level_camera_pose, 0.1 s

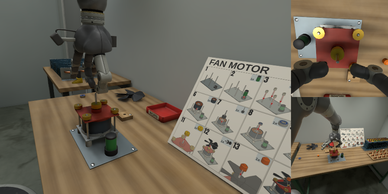R -142 149 477, -2 100 3, -58 -4 81, 33, tips 0 -30 158, 30 124 157, 0 27 160, -30 123 159. Camera 1111, 2 33 94, 100 -5 0
R465537369498600503442496581033t500500500i500500500m500500500r500500500

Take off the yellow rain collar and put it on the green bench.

R465540369498600503442496581033m500500501r500503497
